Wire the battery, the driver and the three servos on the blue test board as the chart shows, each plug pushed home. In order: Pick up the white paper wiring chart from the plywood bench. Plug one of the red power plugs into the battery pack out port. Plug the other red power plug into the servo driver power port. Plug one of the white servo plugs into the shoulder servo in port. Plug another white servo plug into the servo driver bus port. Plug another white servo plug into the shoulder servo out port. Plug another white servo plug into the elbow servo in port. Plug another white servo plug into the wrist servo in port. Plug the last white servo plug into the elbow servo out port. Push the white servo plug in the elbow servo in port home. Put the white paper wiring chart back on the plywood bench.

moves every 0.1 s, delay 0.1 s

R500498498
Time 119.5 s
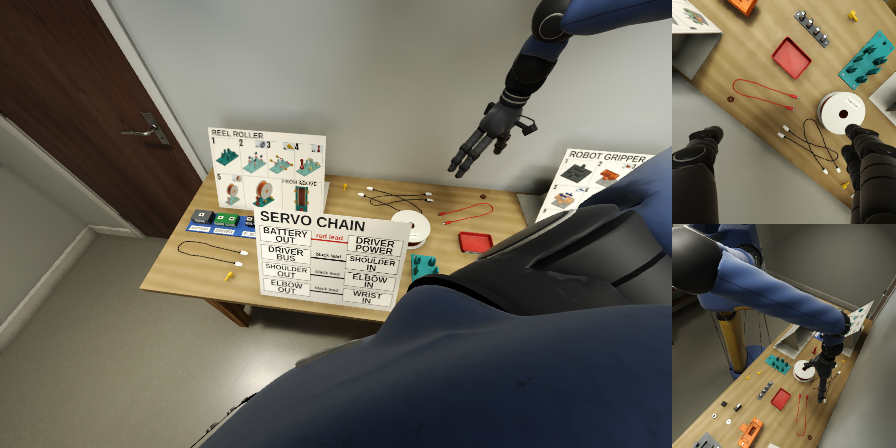C554 R606627404500600500414500449152t500408677i515590678m485590678e659485325

R499501498
R499508499e501512502
R499516499e501521502
R500522498e501526502
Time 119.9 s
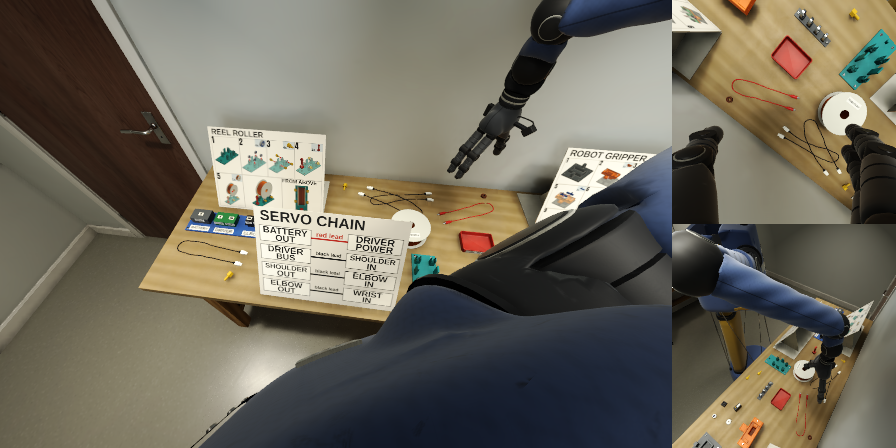C554 R606628404500600499414499449152t500408677i515590678m485590678e659485325

R500524499e501526503
R499522498e501525502
R499519498e501524501
R499518498e501523501
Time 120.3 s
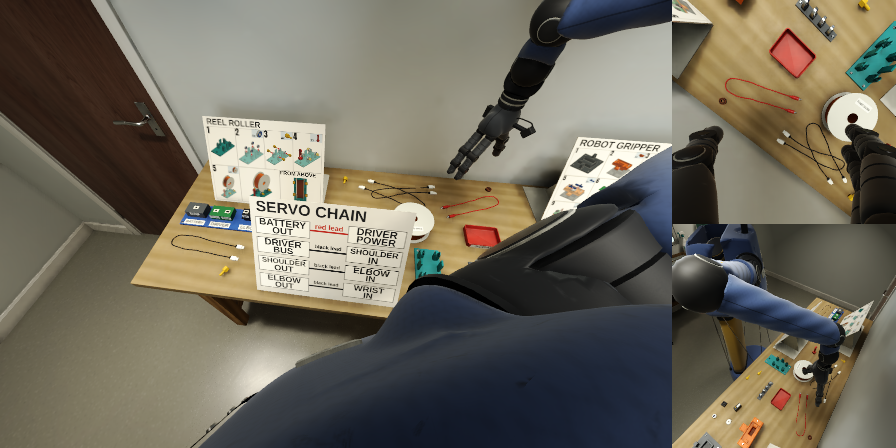C554 R606629404500600499414499449152t500408677i515590678m485590678e659485325

R500516499e500522501
R500509499e500516499
hold
hold
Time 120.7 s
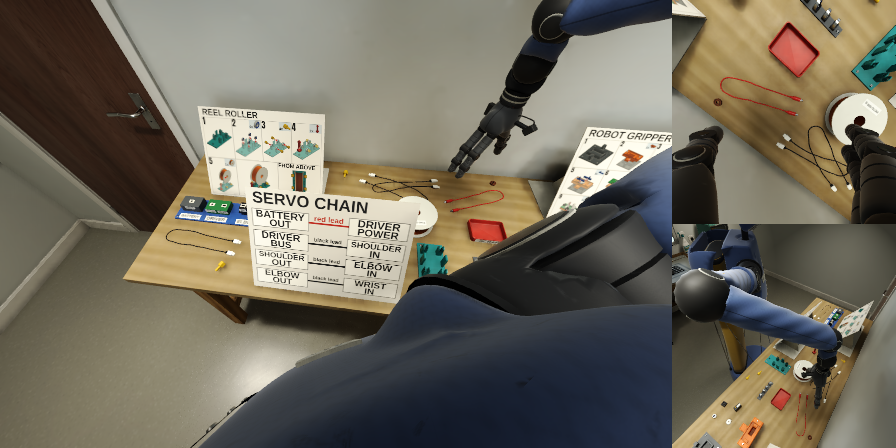C554 R606627404500600499414499449152t500408677i515590678m485590678e659485325

hold
hold
hold
B500501497
B498504488
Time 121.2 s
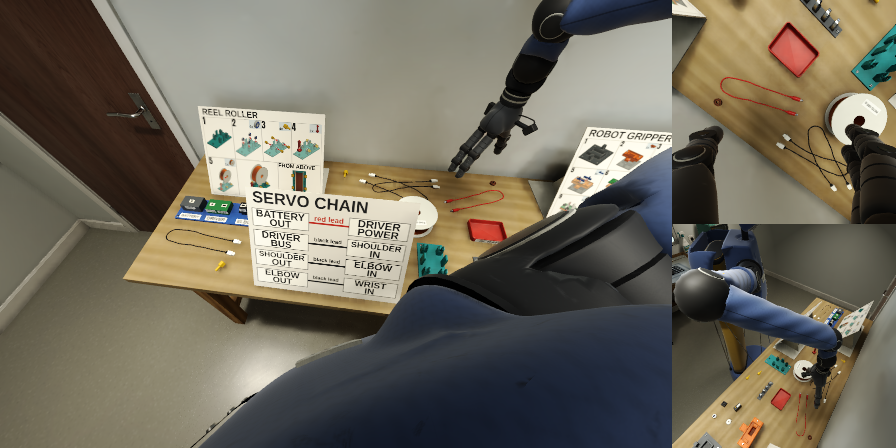C554 R606627404500600499414499449152t500408677i515590678m485590678e659486325

B496509476
B495513464
B494518453
R499498498 B492521444
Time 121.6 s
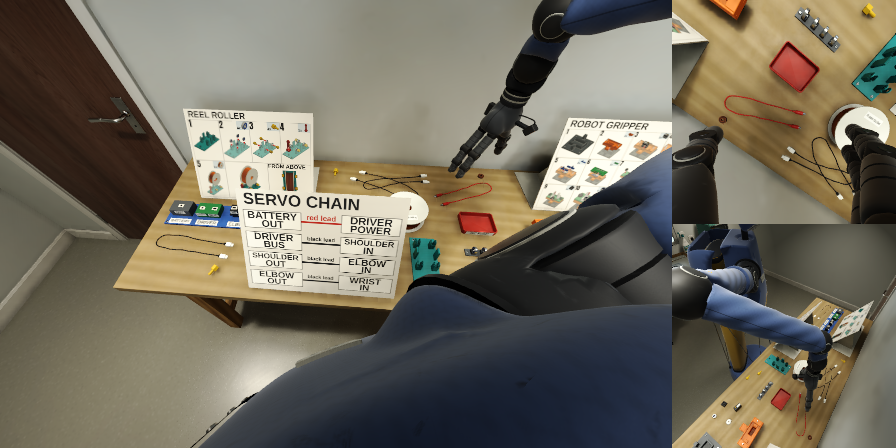C554 R606627403500600499414499449152t500408677i515590678m485590678e659485323

B491524435
B490527428
B490528425
B490528424
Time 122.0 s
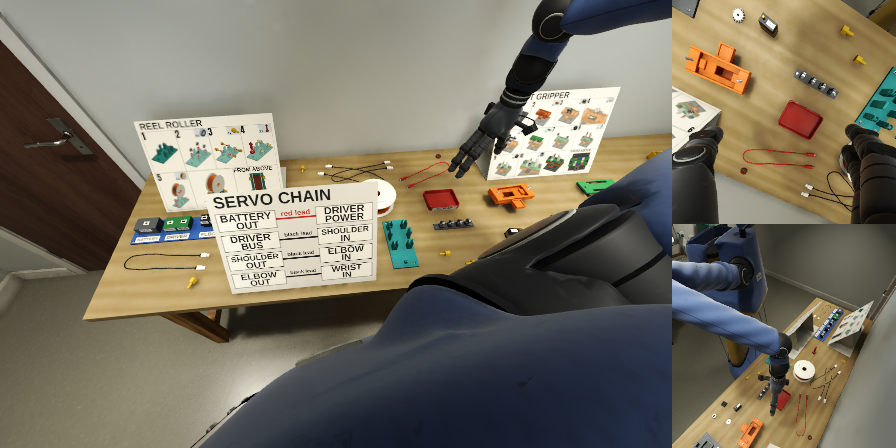C554 R606627404500600499414499449152t500408677i515590678m485590678e659485324

B490528423
B490527427
B491526432
B492523440
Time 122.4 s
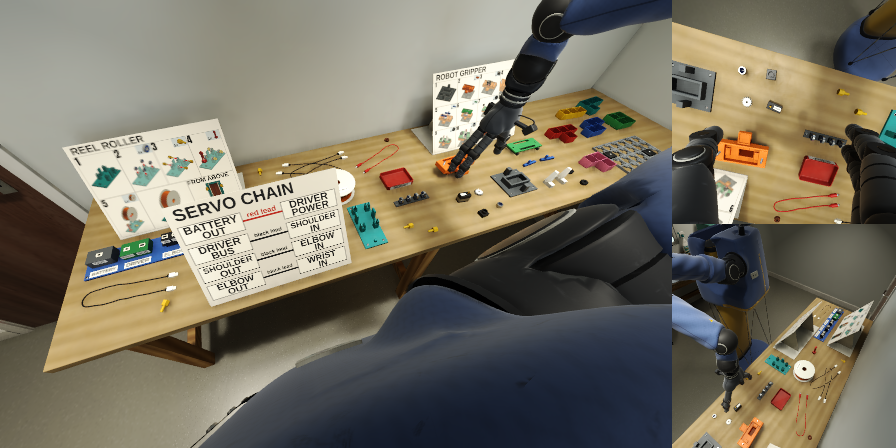C554 R606627404499600499414499449152t500408677i515590678m485590678e659486325

B493519449
B494515460
B496510472
B498505484
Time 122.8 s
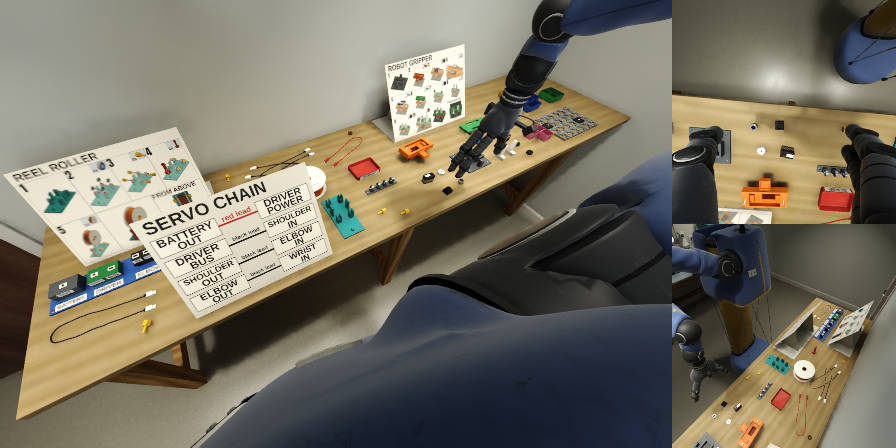C554 R606627405499600500414499449152t500408677i515590678m485590678e659486325

hold
hold
hold
hold
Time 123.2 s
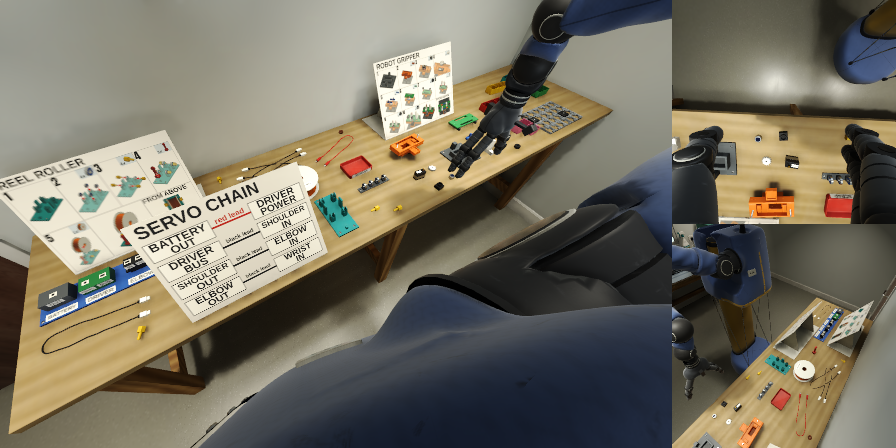C554 R606627404499600500414499449152t500408677i515590678m485590678e659486325

hold
hold
hold
hold
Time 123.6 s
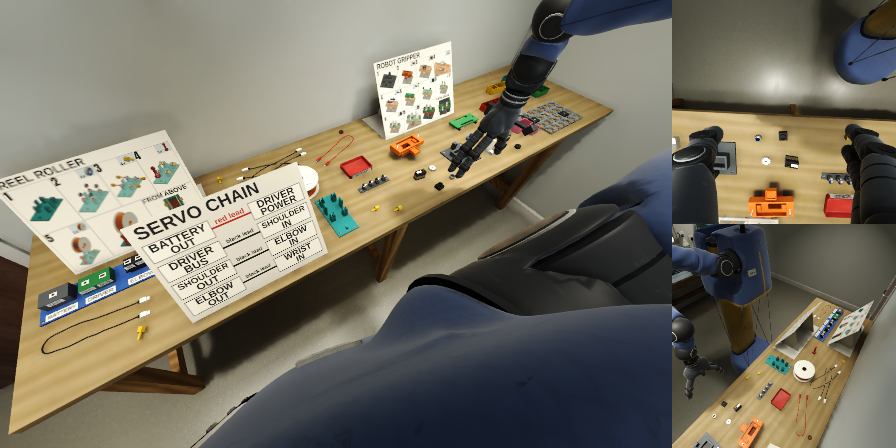C554 R606627404500600500414499449152t500408677i515590678m485590678e659486325

R500484498502500502500t500508500i500492500m500492500
R499469497505500505500t500512500i500488500m500488500
R496459496508500508500t500511500i500489500m500489500
R491457494508500510500t500509499i500490499m500490499
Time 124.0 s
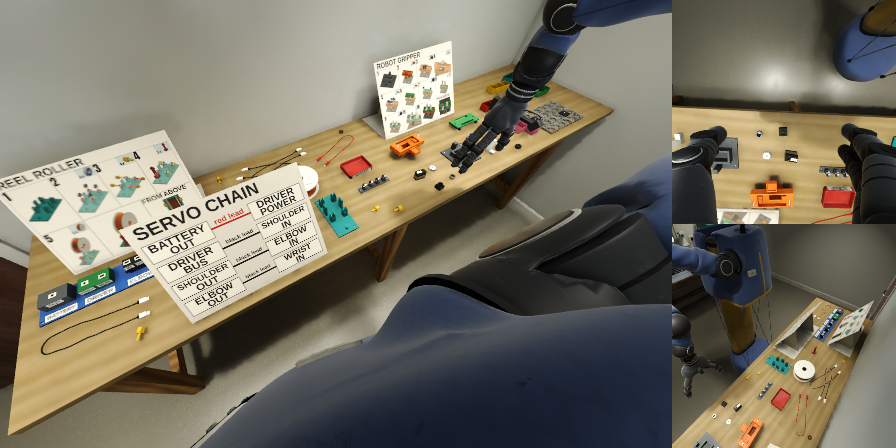C554 R606621404496600503414498449145t500415677i515583679m485583679e660482318

R485457494508498512500t500507499i500489499m500489499
R469465491508495516500t500506500i500489500m500489500
R453475488507492519500t500506500i500488500m500488500
R443487485504489520500t500507500i500488500m500488500
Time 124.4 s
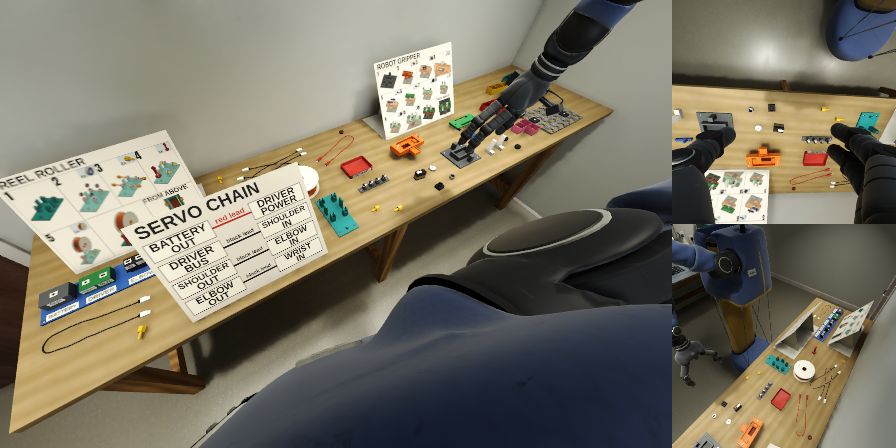C554 R598604402478597514417489446121t500426676i515569678m485569678e665479299

R438495485502487520500t500508500i500488500m500488500
R435499485501486519500t500508500i500488500m500488500
R434500485500486518500t500509500i500488500m500488500
R433499485499485516500t500509500i500488500m500488500
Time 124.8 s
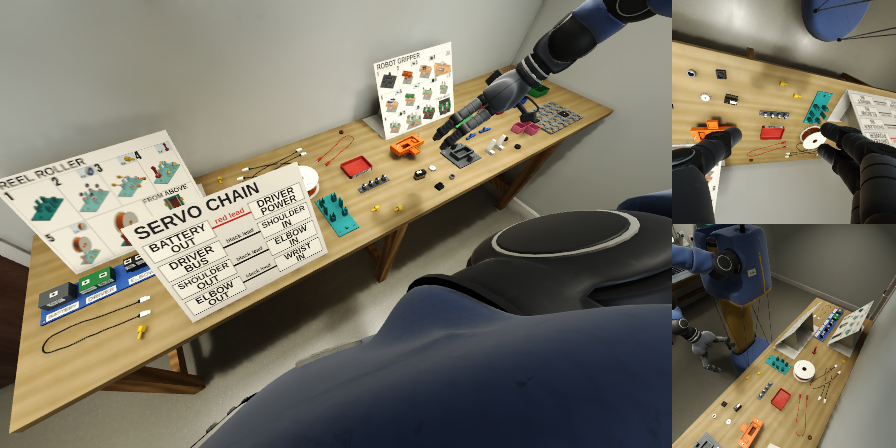C554 R572600395450586512433471431098t500434677i515555678m485555678e672491295

R432499485498483515500t500509500i500488500m500488500
R432500485498482513500t500510500i500488500m500488500
R434500486498483511500t500509500i500488500m500488500
R441499487497484509500t500511500i500490500m500490500
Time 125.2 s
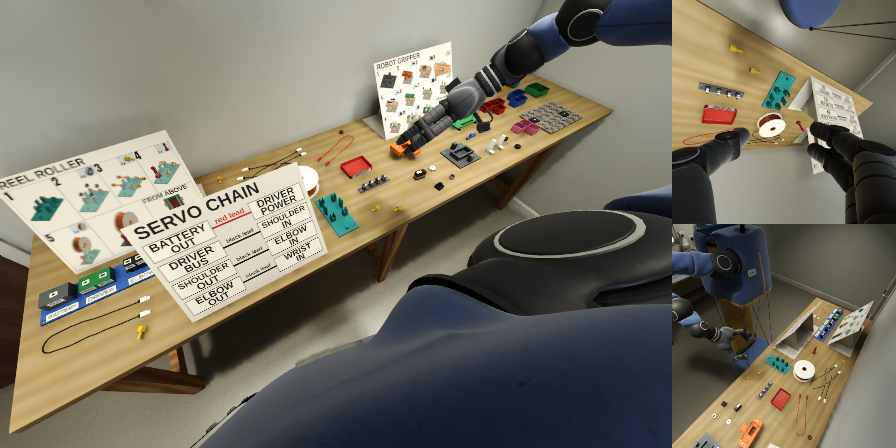C554 R544600388433574496459458419073t500445677i515541678m485541678e674507310

R449498488497485507500t500512500i500495500m500495500
R455498489498487505500t500512500i500496500m500496500
R461498490498489503500t500512500
R468498491499491502500t500503499i500496499m500496499
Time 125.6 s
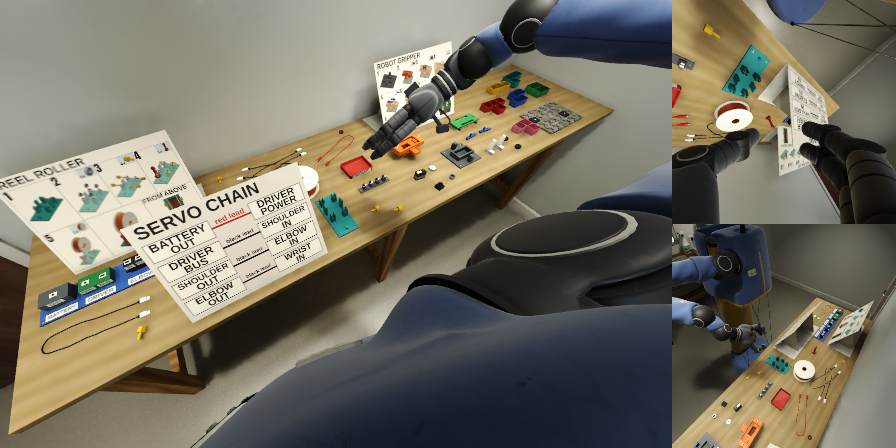C554 R521600383429567477482451415051t500459677i515532678m485532678e670527332

R470498492499491501500t500511497i500490498m500489498
R470498492499491501500t500503500i500498500m500498500
R470499493499491500500t500511498i500494499m500494499
R471499493499491499500t500499501i500504501m500504501
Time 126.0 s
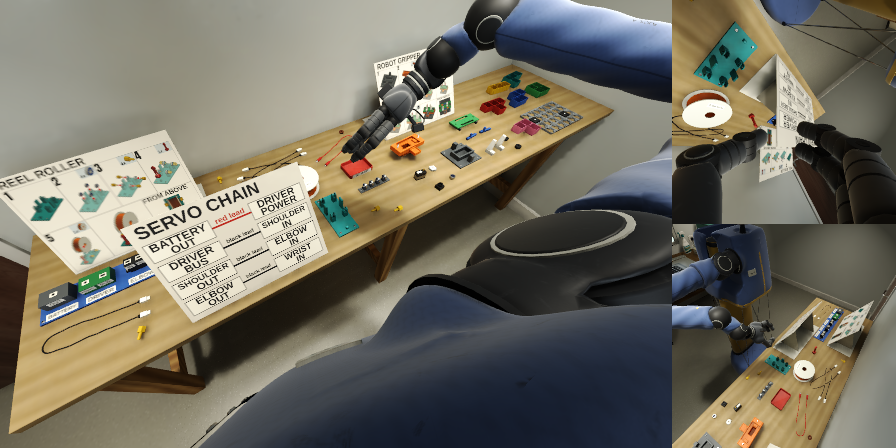C554 R508599379431564467495450414033t500469675i515525677m485525677e662550348

R470498492499491498500t500498501i500505501m500505501
R470498492500491498500
R470498492500491498500t500498501
R471497492501491498500
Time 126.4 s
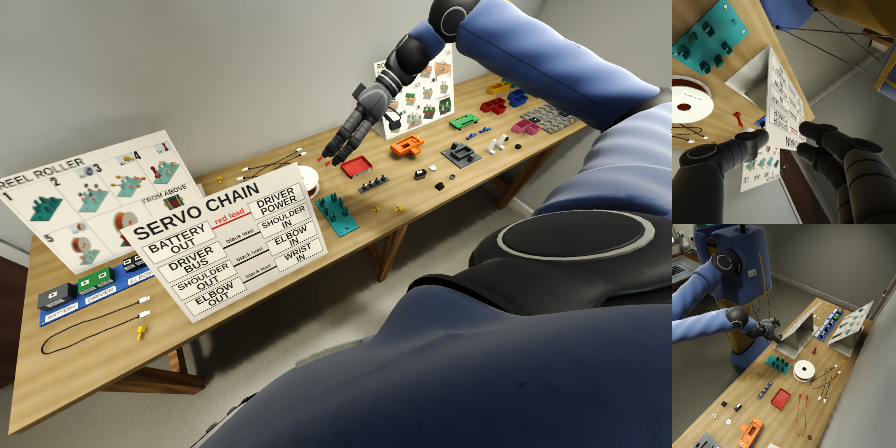C554 R496599376437565457505449414038t500468676i515529678m485529678e646571365

R472498492501491497500
R473498492501491496500
R473498493501491496500e460502528
R473498493502492497500e466489525
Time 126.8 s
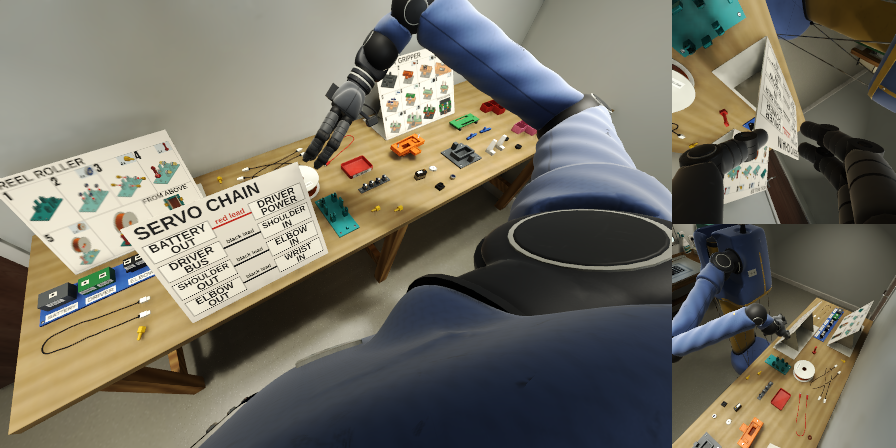C554 R485599373445567450515449415040t500468677i515530678m485530678e626580379

R474497493502492497500e470480523
R476497492503492496500e472473522
R476497493503493495500e471472521
R477498494503493495500e470473519
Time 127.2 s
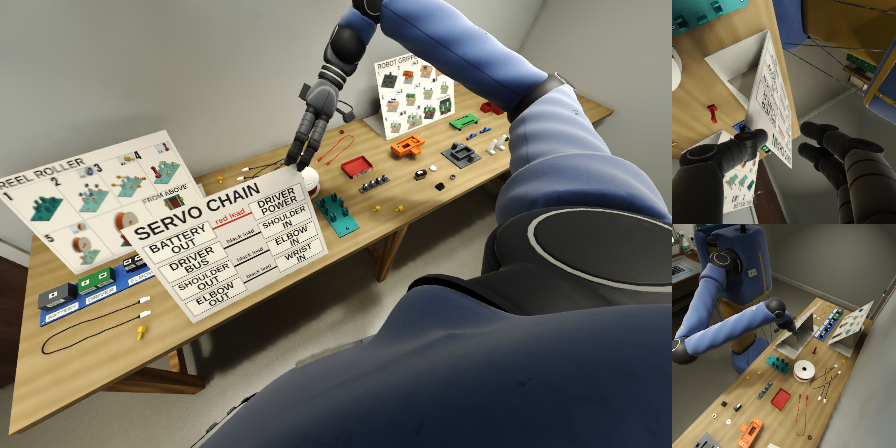C554 R474599370456571446523450416040t500468677i515530678m485530678e611573390

R476498493503493496500e469473518
R476497493504493496500e468470517
R475497492505492495500e463467517
R472497492506492494500e458461518
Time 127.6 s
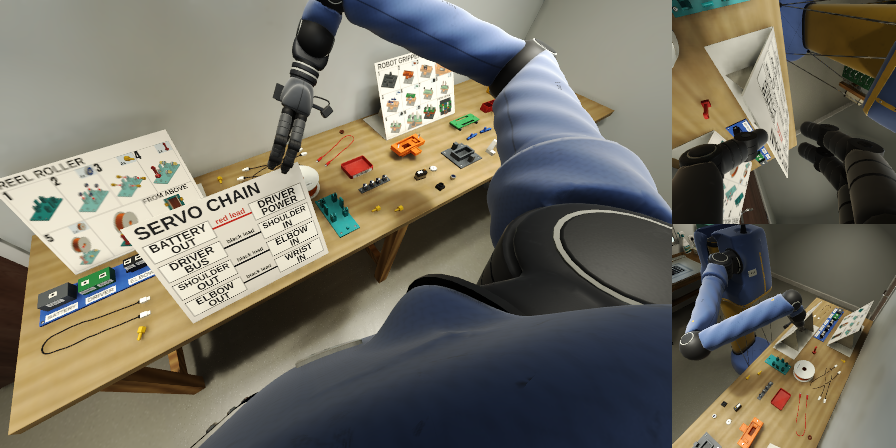C554 R464599368467576444529452417040t500468677i515530678m485530678e596561398

R471498492506492493500e453457515
R471497492507491493500e451456511
R470497491507491493500e448454508
R469498490508491492500e441450504
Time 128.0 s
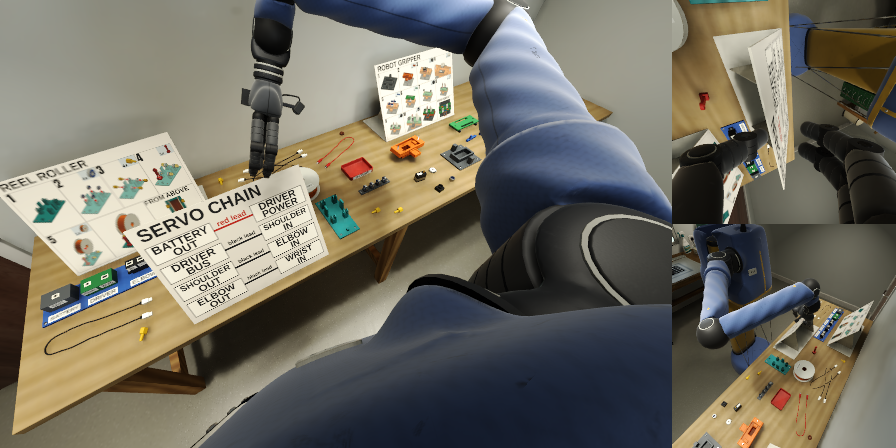C554 R451599365484584448536456418040t500468677i515530678m485530678e570538405

R466494490510490491500e434443500
R465497489511490491500e431446495
R464497489511490491500e430444488
R466497489512490491500e431442481
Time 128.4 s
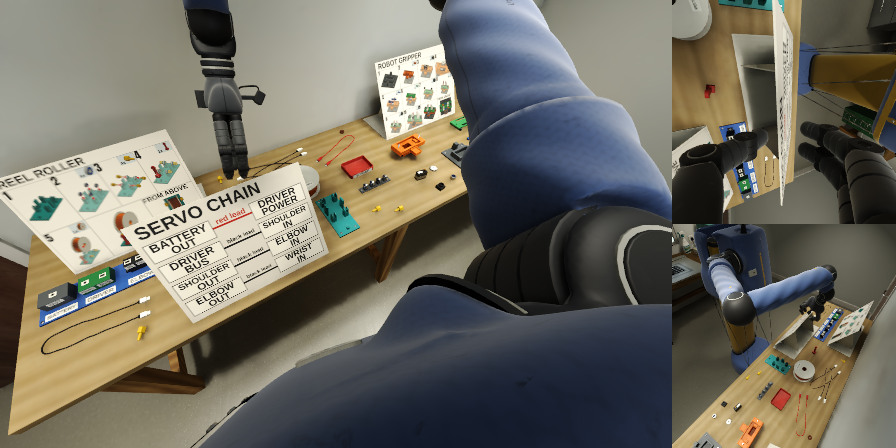C554 R439598361500590457543461418040t500468677i515530678m485530678e548520404

R470497490511491492500e437446476
R478497492508494495500e455460479
R488498496505497498500e475476486
R496498498503499499500
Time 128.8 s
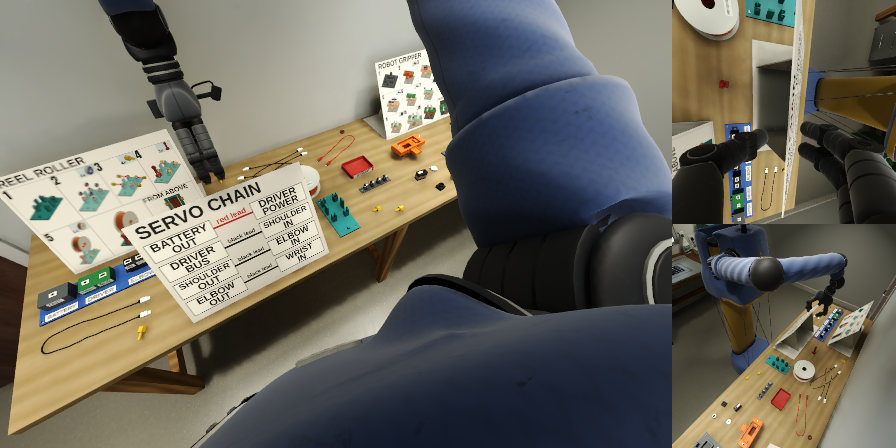C554 R428597358515595471549467419040t500468677i515530678m485530678e523497395

R499499499
hold
hold
hold
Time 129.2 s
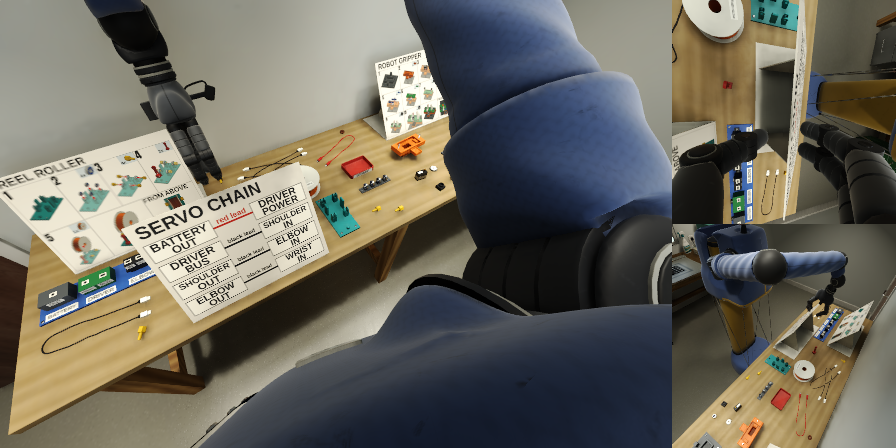C554 R426598358516595474549469419040t500468677i515530678m485530678e520494393

hold
hold
hold
R500498498
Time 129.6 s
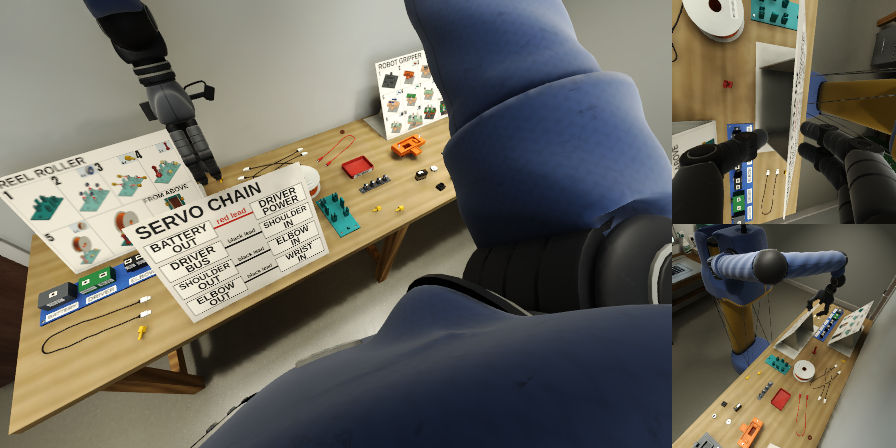C554 R426598358516595474549469419040t500468677i515530678m485530678e520494393

R500498497
hold
hold
R500500498
R501506495e501497499
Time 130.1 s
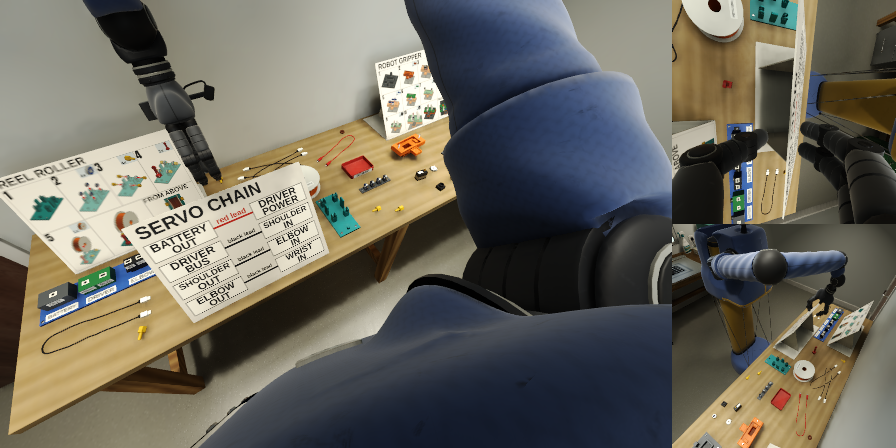C554 R426597358516595474549469419040t500468677i515530678m485530678e520494393

R503514492e501492497
R505521489e500489495
R506526487e499488494
R508527486e499492496
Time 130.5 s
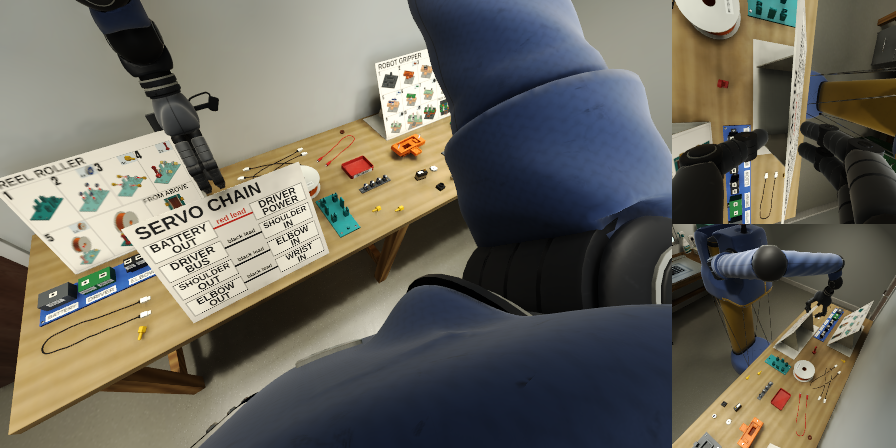C554 R428603355516595474549469419040t500468677i515530678m485530678e519491391

R508526487e501504503
R506519490e502511506
R503511493e502510505
R501504496e502505503
